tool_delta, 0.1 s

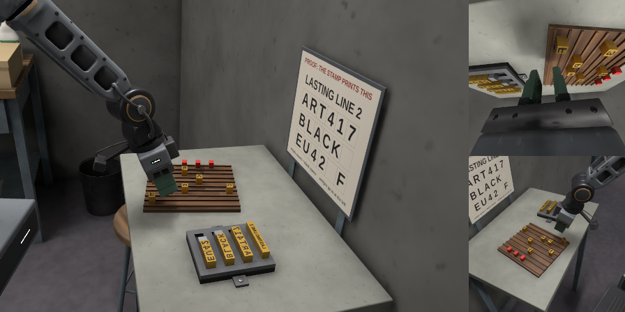R -107 437 706, 32 94 11, -37 2 93, 23. Camera 1369, 4 45 89, 100 -8 0

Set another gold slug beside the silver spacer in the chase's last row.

R507514498505496519500
